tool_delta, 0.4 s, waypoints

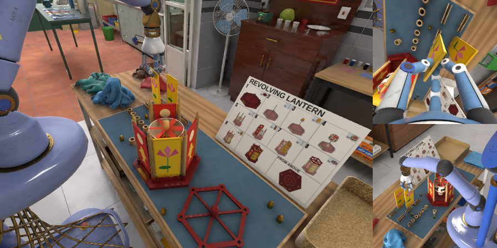R -118 345 776, 0 100 0, 87 0 49, 1, tips 0 -11 147, 6 5 146, -5 5 146. Base. Camera 1396, 2 62 79, 100 -4 0

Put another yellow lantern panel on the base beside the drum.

R404422486502501552519t500522486i476484480m523484480 B500500500
